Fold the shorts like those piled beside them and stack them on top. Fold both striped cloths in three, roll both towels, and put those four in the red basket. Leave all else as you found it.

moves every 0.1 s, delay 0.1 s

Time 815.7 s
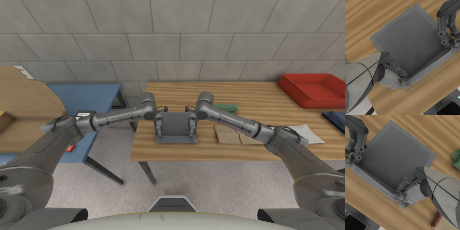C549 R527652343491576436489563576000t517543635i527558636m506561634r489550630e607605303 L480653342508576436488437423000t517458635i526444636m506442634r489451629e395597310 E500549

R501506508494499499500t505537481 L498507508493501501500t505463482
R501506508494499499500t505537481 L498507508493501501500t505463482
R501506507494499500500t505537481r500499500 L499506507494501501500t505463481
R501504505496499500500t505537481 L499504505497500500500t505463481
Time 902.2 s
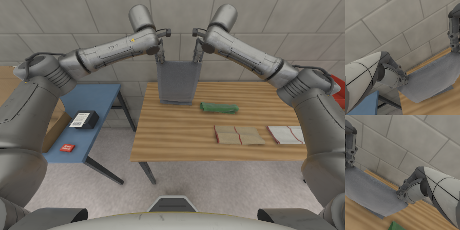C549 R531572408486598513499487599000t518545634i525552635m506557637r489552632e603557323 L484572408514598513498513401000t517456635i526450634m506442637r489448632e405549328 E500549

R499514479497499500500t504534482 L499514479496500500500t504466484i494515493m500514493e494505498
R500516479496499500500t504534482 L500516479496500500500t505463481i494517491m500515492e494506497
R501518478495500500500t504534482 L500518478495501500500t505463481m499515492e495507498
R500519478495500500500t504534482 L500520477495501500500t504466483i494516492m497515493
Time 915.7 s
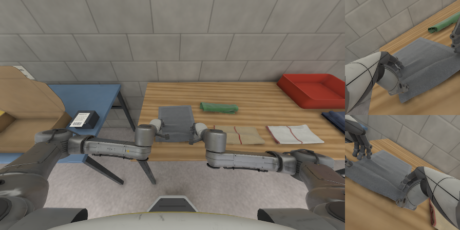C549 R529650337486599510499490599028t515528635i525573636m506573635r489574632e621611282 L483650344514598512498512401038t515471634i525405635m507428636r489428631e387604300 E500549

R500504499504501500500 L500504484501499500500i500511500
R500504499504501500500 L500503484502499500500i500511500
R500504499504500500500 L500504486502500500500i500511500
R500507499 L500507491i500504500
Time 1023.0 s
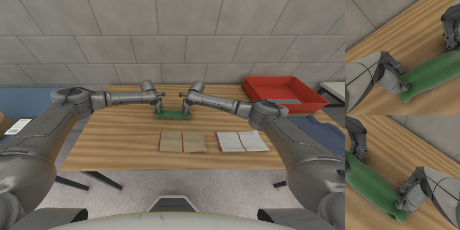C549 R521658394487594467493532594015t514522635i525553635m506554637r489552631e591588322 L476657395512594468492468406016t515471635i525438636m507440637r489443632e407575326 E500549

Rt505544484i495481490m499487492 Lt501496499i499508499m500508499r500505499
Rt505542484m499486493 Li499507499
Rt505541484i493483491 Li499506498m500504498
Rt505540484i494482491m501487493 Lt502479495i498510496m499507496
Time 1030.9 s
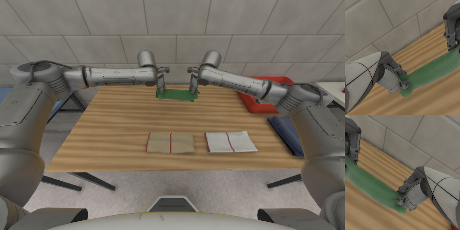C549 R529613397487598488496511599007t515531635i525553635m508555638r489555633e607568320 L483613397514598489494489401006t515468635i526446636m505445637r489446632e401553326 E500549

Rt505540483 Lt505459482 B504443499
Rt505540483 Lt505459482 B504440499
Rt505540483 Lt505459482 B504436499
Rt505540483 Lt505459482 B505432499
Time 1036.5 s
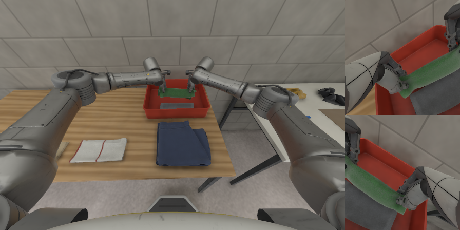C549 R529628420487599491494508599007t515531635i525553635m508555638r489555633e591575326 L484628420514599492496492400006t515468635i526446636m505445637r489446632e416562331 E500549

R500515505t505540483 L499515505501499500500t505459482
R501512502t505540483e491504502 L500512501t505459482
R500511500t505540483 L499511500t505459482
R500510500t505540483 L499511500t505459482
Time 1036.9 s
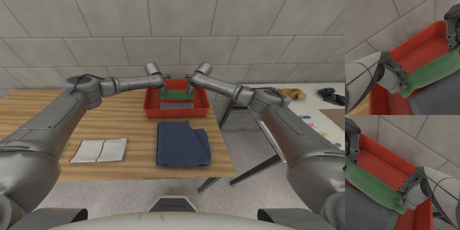C549 R529635423487599492494507600007t515531635i525553635m508556638r489555633e587578326 L484635422514599492496493400006t515468635i526446636m505445637r489446632e419567331 E500549

R500512500t505540483 L500512500t505459482
R500511501t505540483 L500511501t505459482
R500508502t505540483 L499508503t505459482
R500506503501500500500t505540483 L499506504501500500500t505459482
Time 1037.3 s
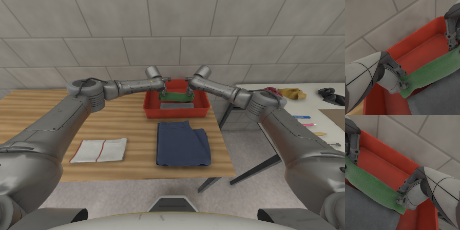C549 R529640424487599492494507600007t515531635i525553635m508556638r489555633e586580326 L484640423514599492496493400006t515468635i526446636m505445637r489446632e421570331 E500549

R500505504t505540483 L500506503t505459482
R500505504501501500500t505540483 L499506503t505459482
R500505504t505540483 L499506504501500500500t505459482
R500506504501500500500t505540483 L499506504t505459482
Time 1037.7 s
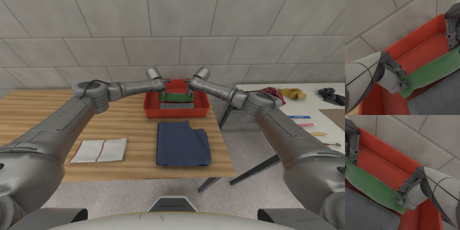C549 R529643426486599493495507600007t515531635i525553635m508556638r489555633e583581326 L483643426514599493496493400006t515468635i526446636m505445637r489446632e424572331 E500549

R500506504t505540483 L500507503t505459482
R500505504502500500500t505540483 L499506503501499500500t505459482
R500505503t505540483 L500506503502499500500t505459482
R499506503t505540483 L500505503t505459482
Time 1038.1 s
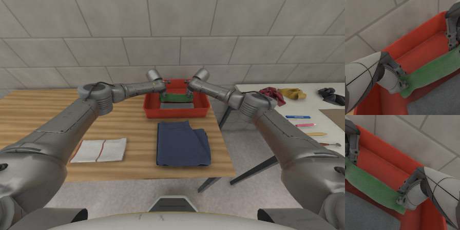C549 R529646428486599494495505600007t515531635i525553635m508556638r489555633e580582327 L483646428514599494497494400006t515468635i526446636m505445637r489446632e428574331 E500549

R500505503t505540483 L500505503t505459482
R499505503501500500500t505540483 L500505503t505459482
R499506503t505540483 L500506503501500500500t505459482
R500506503t505540483 L499505503t505459482
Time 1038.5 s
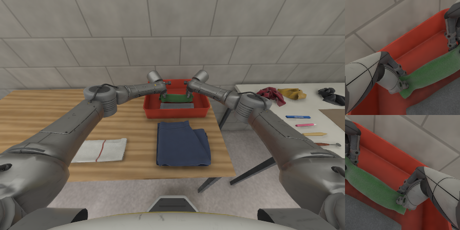C549 R529649430486599495495505600007t515531635i525553635m508556638r489555633e576583327 L484649430514599495497495400006t515468635i526446636m505445637r489446632e431576331 E500549

R500505503501501500500t505540483 L500505503t505459482
R499505502t505540483 L500505502t505459482
R500506501501500500500t505540483 L500505501t505459482
R500506501t505540483 L500505500t505459482
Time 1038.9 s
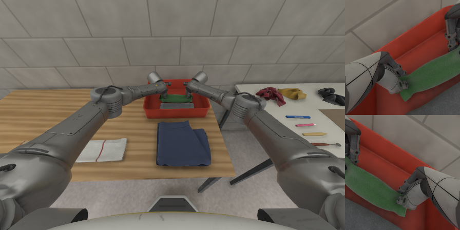C549 R529651432486599495495504600007t515531635i525553635m508556638r489555633e572585328 L484652432514599495497496400006t516468635i526446636m505445637r489446632e436578331 E500549

R500506501501500500500t505540483 L499505500501499500500t505459482
R500504500t505539483 L499505499t505459482
Rt505539483 L499503498501500501500t505459482
Rt505539483r500492496 Lt505459482
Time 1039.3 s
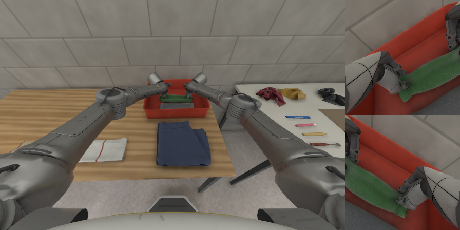C549 R529654434486599496495504600007t515531635i525553635m508556638r489555633e568585328 L484654433514599496497496400006t516467635i526446636m505445637r489446632e440580331 E500549

R500501498t505539483 Lt505459482
Rt505539483 L499501497t505459482
Rt505539483 Lt505459482
Rt505539483 Lt505459482
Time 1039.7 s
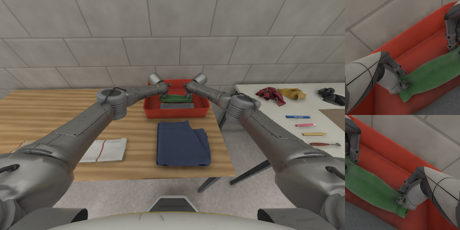C549 R529654434486599496495503600007t515531634i525553636m508556638r488554632e568585328 L484654434513599496497497400006t516467635i526446636m505445637r489446632e441580331 E500549

R500500496500500500500t505539483 L499501495t505459482
R500500493499500500500t505539483 L499501493498500500500t505459482
R500500491498500500500t505539484 L499501490497500500500t505459482
R500500490497499500500t505539483 L500500489497500500500t505459482
R500499489497499500500t505539483 L499500489497500500500t505459482
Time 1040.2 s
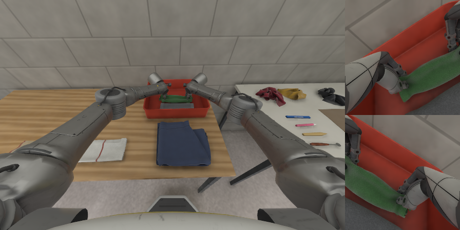C549 R529654432486599494495505600007t515531635i525553636m508556638r488554632e570586328 L484654432513599494497494400006t516467635i526446636m505445637r489446632e439579331 E500549

R500499489497500500500t505539483 L499500489497501500500t505459482
R501499489497500500500t505539483 L499500489497501500500t505459482e499497501
R500499490497499500500t505539484 L499500489497500500500t505459483
R500499490497499499500t505540484 L500499489497500500500t505459483
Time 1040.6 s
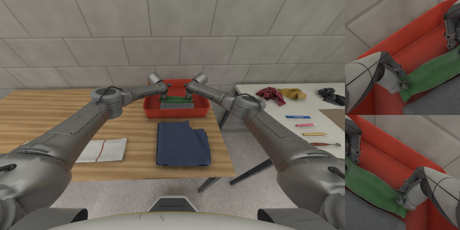C549 R529654429486599490495509599007t515531635i525553635m508555638r488553632e573585327 L484654428513599490496490401006t515468635i526446636m505445637r489446632e436578331 E500549

R500500491497500499500t505540484 L500499490t505459483
R500500491498500500500t505540483 L499500490498500500500t505459482
R500500491498499500500t505540483 L499500490498500500500t505459482
R500500491498499500500t505540483e499497501 L500500490497500500500t505459482
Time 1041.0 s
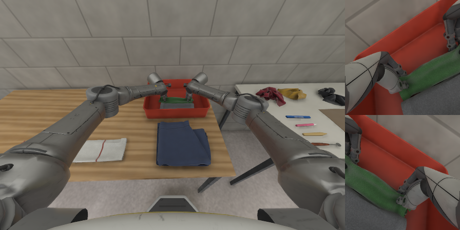C549 R529654426487598486494513599007t515531635i525553635m508555638r488553632e575585327 L484654425513598487496487401006t515468635i526446636m505445637r489446632e432577331 E500549

R500500491498500500500t505540484 L500500491t505459482
R501499492498500500500t505540484 L499500491498501500500t505459482
R500500491498500500500t505540484 L499500491498501500500t505459482
R500500492498499500500t505540483 L499500491498500500500t505459483
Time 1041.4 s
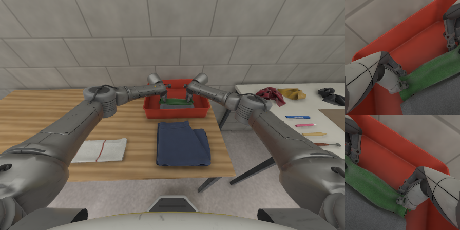C549 R529654423487598483494516599007t515531635i525553635m508555637r488553632e577585327 L484654422513598484495484401006t515468635i526446636m505445637r489446632e430577331 E500549

R500500491498499500500t505540483 L500500490498500500500t505459483
R500500491498500500500t505540484 L500500490497500500500t505459483
R500500491498500500500t505540484 L499500491t505459482
R500499492498500500500t505540484 L500500491498500500500t505459482
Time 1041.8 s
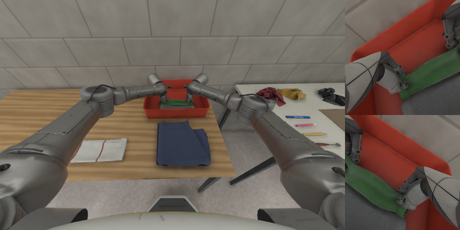C549 R529654420487597481493519598007t515530635i525553635m508555637r488553632e579585326 L484654419513597480495481402006t515468635i526446636m505445637r489446632e428577330 E500549

R500499492498500500500t505540484 L499500491498501500500t505459482
R500500493498500500500t505540483 L499500492498501500500t505459482
Rt505540483 Lt505459482
Rt505540483 Lt505459482
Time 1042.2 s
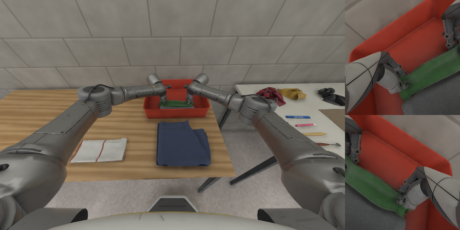C549 R529654417487597478493521597007t515530635i525553635m508555637r488553631e581585326 L484654416513597478494479403006t515468635i526446636m505445637r489446632e426576330 E500549

Rt505540483 Lt505459482
Rt505540483 Lt505459482
R500499497t505540483 L500500497t505459482
R500499495499499500500t505540483 L500500496499500501500t505459482
R500500494t505540483 L500500494498500501500t505459482
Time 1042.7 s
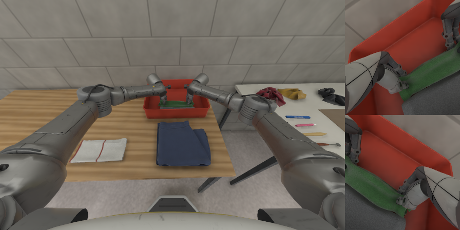C549 R529654417487597477493522597007t515530635i525553635m508555637r488553631e581585326 L484654416513597478494478403006t515468635i526446636m505445637r489446632e426576330 E500549

R500499494498500500500t505540483 L500499494498500500500t505459482
R500500493498500500500t505540483 L499500494t505459482
R500499493t505540483 L499500494499500500500t505459482
R500499494499499500500t505540483 L499500494t505459482
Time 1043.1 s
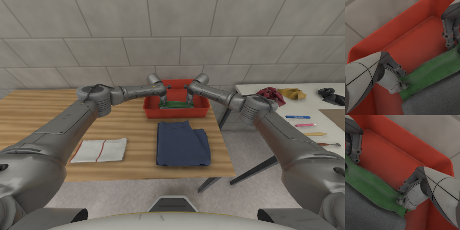C549 R529654415487596475493524597007t515530635i525553635m508555637r488553631e582585325 L484654414513596475494476403006t515468635i526447636m505445637r489446632e425576330 E500549

Rt505540483r501495498 L500499496499500500500t505459482
Rt505540483 Lt505459482
R500500499t505540483 Lt505459482
Rt505540483 Lt505459482
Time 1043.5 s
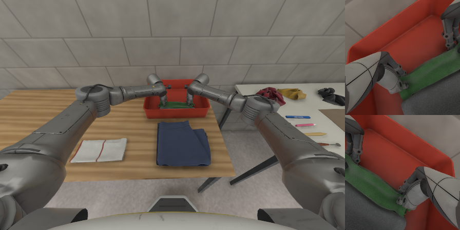C549 R529654413487596474492525596007t515530635i525553635m508555637r489552631e583585325 L484654413513596474494475403006t515468635i526447636m505446637r489446632e425576330 E500549

Rt505540483 Lt505459482
Rt504537485i495483491m498489493r500498498 L499500499t505462484i494518491m500511493r500500499
R500500500t502521493i499500499m499502497r499508500 L499500500t502479493i498500499m501498497r500491500
R500500501501500500500t500503498i500514501m499514499r500516500 L499501501501500500500t500499498i501483501m501487499r500483500
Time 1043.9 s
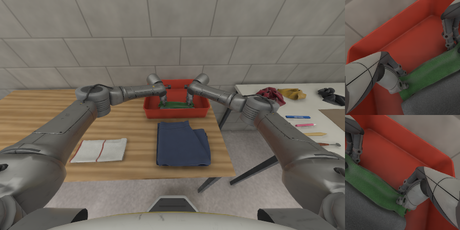C549 R529655414487596474492525596008t515530635i526553635m507556637r489553631e582585325 L484655413513596474494475403006t515468635i525446636m505445637r489446632e425576330 E500549

R500500502t499495500i499520500m500517499r500521501 L499500502t499507499i500482500m501485499r500479501
R500500502501500500500t499492500i499519498m499515498r500516499 L500500502t498510500i499481500m500485499r500486499
R499499502t499492500i499514498m500511498r500509499 L500499501501500500500t499509500i498489498m500487499r500493499
R500499501501500500500t499494500i500504500m500504500 L500500501t499506500i499497499m500493500
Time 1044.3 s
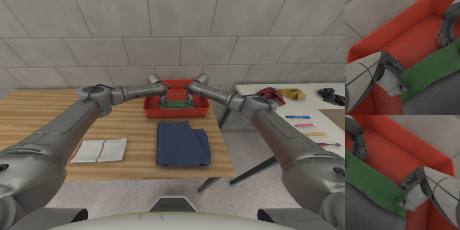C549 R529655415487596475492524597031t515527634i525575635m506575635r489575631e581585326 L484655414513596475494476403032t515473634i525424636m506427635r489425631e426576330 E500549

R500499501502500500500i500499501m500500501 L500499501501500500500m500499500
R500499501i500497501m500498501r500500501 L500498501502499500500t500499500i500499500m500499500r500501500
L500498500t501491499i500501500m500501500r500503500
R499498500501501500500t500501500r500499500 L500498500t502483497i500505499m500503499
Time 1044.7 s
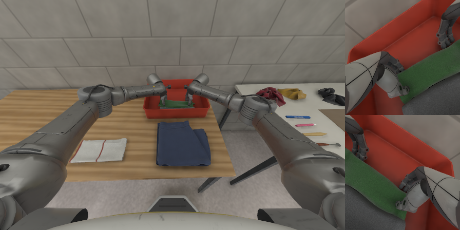C549 R529655416487596476492523597037t514523634i525576636m506576636r489577631e581585326 L484655415513596477495477403038t514477634i524423635m506423635r489424631e426577330 E500549

R499495499502501500500 L500496499502500500500t502478495i499510498m500505499
R500493498503500500500t500502501 L500494498503500500500t501483496m500505499r500501500
R501493497503500500500t500502501 L499493497503500500500t500493498i500504499r500502500
R500493498503500500500t500502500 L500492497502500500500t499500501i500501500m500502500r500503500
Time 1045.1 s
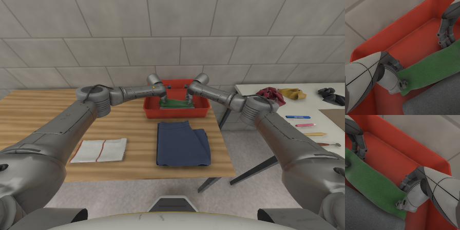C549 R529653416487597479493520598036t514524634i525576636m506576636r489576631e582585325 L484653416513597480495480402016t517459631i524429634m506426635r489427631e425576330 E500549

R500493498502501500500 L500492498502500500500t499502501i500500501r500503500
R500490498502501500500 L500490498503500500500t499503501r500503500e497495501
R500486497503500500500 L499486498503499499500t499502501i500499500e494492501
R500482497503500500500e507492500 L499481497503499499500t499502501m500501500r500502500
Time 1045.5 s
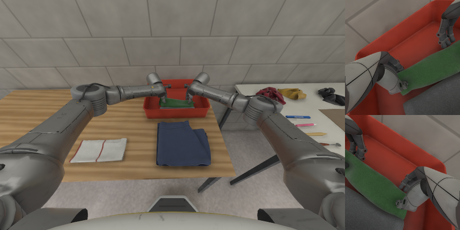C549 R529650416487598483494517598034t514526634i525576636m506576636r489576631e585585324 L484650415513598483495484401020t516464633i524428635m506427635r489430631e422574330 E500549

R500480497503500500500 L500480496503500500500t499502501
R499480497503500500500 L500480497503500500500
R499480497503501501500 L500481497503500500500t500501500
R500480497503501501500 L499480497503499500500i501499501
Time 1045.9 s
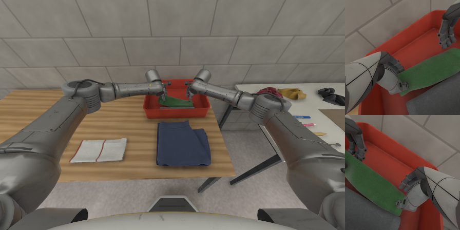C549 R529642416487598487494512599034t514526634i525576636m506576636r489576631e590582324 L484642415513598488496488401023t516467634i524427635m506427635r489431631e417571330 E500549

R501479496503500500500 L499479496503499500500
R500478495503500500500 L500478495503500499500
R499478495504500500500 L500478495503500500500
R500478495503501500500 L500478495503500500500
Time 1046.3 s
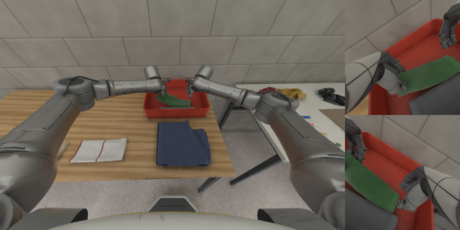C549 R529634415487599492495507600034t514526634i525576636m506576636r489576631e594579323 L484634414514599492496493400025t516467634i525426636m506427635r489431631e413567329 E500549

R500479495503501500500 L500478495503500500500
R500483496 L500482496
R500491497 L500491497501499500500t500501500
hold
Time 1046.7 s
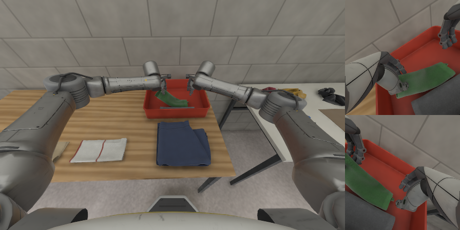C549 R529627414487599496496504600034t514526634i525576636m506576636r489576631e597577323 L484626413514599496497496400024t516467634i525426636m506427635r489431631e410564329 E500549

L499501499500500500500t499505501m500499501r500495500
Lt499506501i500498500m500497501r500493500
Lt499505500m500497500
hold
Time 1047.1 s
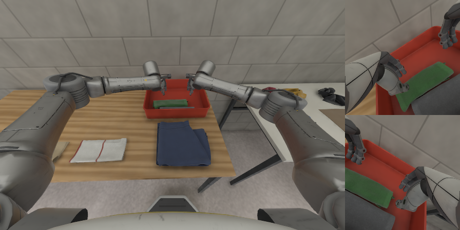C549 R529627414487599496495504600034t514526634i525576636m506576636r489576631e597577323 L484627413514599496497496400031t515472635i525425636m506426636r489426631e410564329 E500549

Lr500499500
R499499496501500500500t500499500i500502500m500501500r500502500 L499498496t500501500r500499500e501497501
R495497484t499495500i500505500m500505500r500506500e506500497 L496496484501500500500t499504500i500496500m500496500r500496500
R491494470501500500500t499492500i500508500m500508500r500509500 L493494470t499507500i500493500m500493500r500492500
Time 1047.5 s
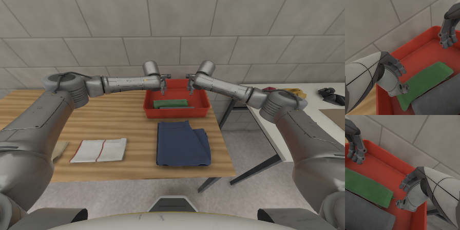C549 R529626413486599496495503600035t514525634i525577636m506576636r489577631e597577322 L483626412514599496497497400034t515474634i525424636m506424635r489424631e409563329 E500549

R489491462501500500500t498490500i500510500m500510500r500510500 L490492461501500500500t498510500i500490500m500490500r500490500
R488492460501500500500t498489500i500511500m500511500r500510500 L490493460501500500500t498511500i500490500m500490500r500489500
R489493462501500500500t498489500i500511500m500511500r500511500 L490493462t498511500i500489500m500489500r500489500
R489494462t498489500i500511500m500511500r500511500 L490494463500500500500t498511500i500489500m500489500r500489500
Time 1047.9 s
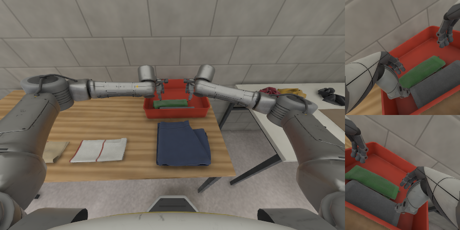C549 R525623398486599498496501600060t512513634i525589636m507589636r489589631e604578319 L480624398513599499497499400057t513485634i525413636m506413635r489412631e398562325 E500549

R490494462500500500500m500508500r500508500e508502494 L490493463501500500500t498510500i500490500m500490500r500491500e478496488
R490494462e507502495 L491494461m500494500e480496488
R493497461500500500500e508504494 L494497461e484499489
R497501461e509506492 L498501461e488503491
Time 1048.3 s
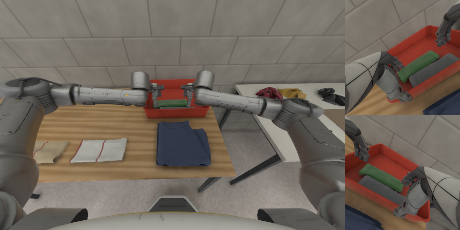C549 R520621383486599500496500600078t511504634i525598636m507598636r489599631e608580316 L476621383514599501498501400079t511497634i525401636m506401635r488401631e388561319 E500549

R500503462e510507490 L501503462e491505493
R500503462e509507491 L502504461499500500500e492506493
R501504462e509508491 L501504462e493506493
R501503462e508508491 L500503461e493506494
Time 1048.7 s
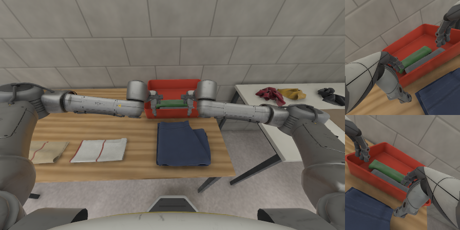C549 R520623368486599500496499600078t511504634i525598636m507599636r489599631e612583312 L476623367514599500498501400080t511497634i525401636m506401635r488401631e383563315 E500549

R500503461e507508491 L500503461e494507494
R499503461e505508492 L501503461e495508495
R500504461e505509492 L501503462e496509495
R500503465e504509493 L500503465e497508496
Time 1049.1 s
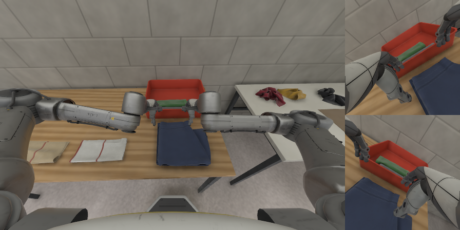C549 R520624352486599500496499600078t511504634i525598636m507599636r489599631e615586308 L476624352514599500498501400080t511497634i525401636m506401635r488401631e380566313 E500549

R501502477 L500502477
R500501491
L501500499
hold
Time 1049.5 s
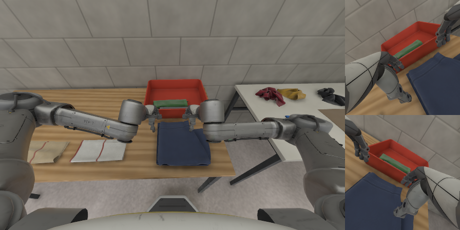C549 R521625345486599500496500600078t511504634i525598636m507599636r489599631e616589306 L476625344514599500498500400080t511497634i525401636m506401635r488401631e380569312 E500549

L500499499
hold
B500501500
B499505500
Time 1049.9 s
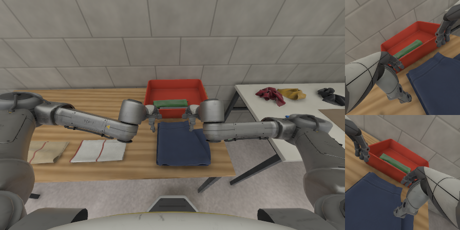C549 R520625345486599499496500600078t511504634i525598636m507599636r489599631e616589306 L476625344514599500498500400080t511497634i525401636m506401635r488401631e380569312 E500549

R500499499 B499512500
B498518500
B497524500
B496530500
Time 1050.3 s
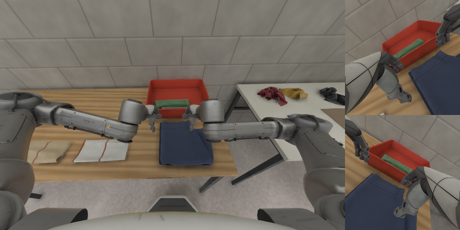C549 R520625344486599499496500600078t511504634i525598636m507599636r489599631e616589306 L476625344513599500498500400080t511497634i525401636m506401635r488401631e380569312 E500549

B496536500
B495541500
B494547500
B494552500
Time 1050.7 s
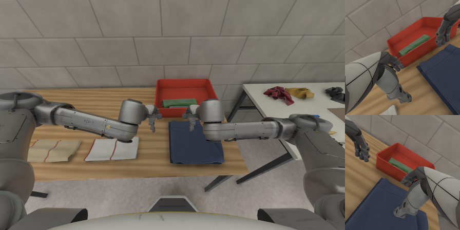C549 R520625345486599499496500600078t511504634i525598636m507599636r489599631e618589307 L476625344513599500498500400080t511497634i525401636m506401635r488401631e381569312 E500549

B494557500
B493561500
B492564500
B492567500
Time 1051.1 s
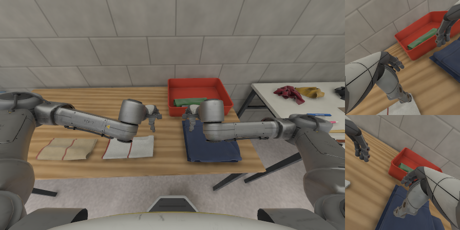C549 R520625344486599499496500600078t511504634i525598636m507599636r489599631e619589307 L476625344514599500498500400080t511497634i525401636m506401635r488401631e383569312 E500549

B491570500
B491572500
B491575500
B491576500
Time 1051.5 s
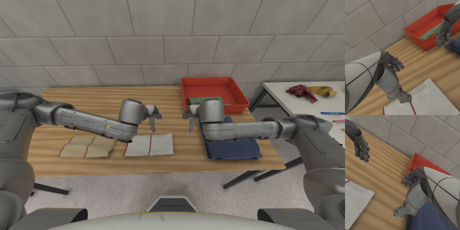C549 R520625345486599499496500600078t511504634i525598636m507599636r489599631e620589307 L476625344514599500498500400080t511497634i525401636m506401635r488401631e383569312 E500549

B491577500
B491577500
B491578500
B491576500
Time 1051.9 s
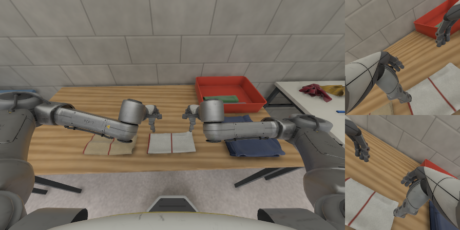C549 R521625345486599499496500600078t511504634i525598636m507599636r489599631e620589307 L476625344514599500497500400080t511497634i525401636m506401635r488401631e384569312 E500549

B491575500
B491573500
B491572500
B492569500
